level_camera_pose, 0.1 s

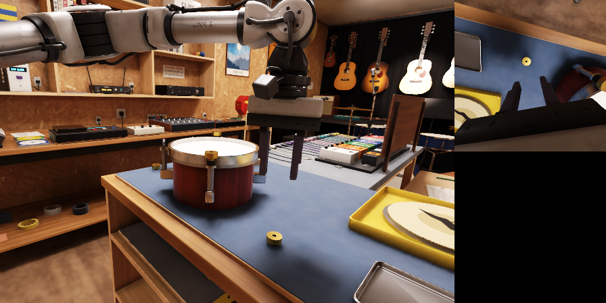R 93 124 394, 0 100 0, -95 0 33, 40. Base. Camera 263, 1 24 97, 100 -5 0
R523531348500600500405500533040 B500500500

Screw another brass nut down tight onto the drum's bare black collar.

R523543344500600500400500501043
